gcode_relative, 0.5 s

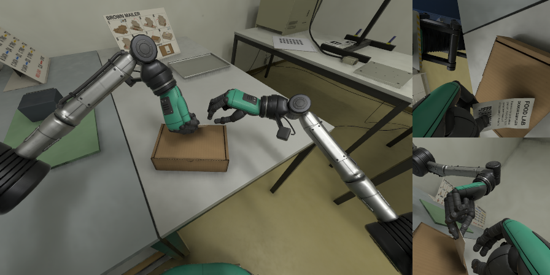R 558 -52 870, 22 63 -75, 26 70 67, 11, tips 15 34 124, 24 59 125, 6 60 126, -10 40 66, -21 39 59. L 529 11 866, 34 -62 -71, 86 -10 50, 0, tips 17 -44 122, 17 -53 124, 6 -45 63, -10 -43 56, -22 -41 51. Base. Head -3 34. Camera 198 -4 1183, 66 -4 -75, -5 -100 1

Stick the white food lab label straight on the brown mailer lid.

T1 G91 G1 X0.4 Y0.0 Z-0.5 A0.0 B0.0 C0.0 S10.7
T2 G91 G1 X8.4 Y-0.6 Z20.0 A0.5 B1.6 C0.0 S0.4
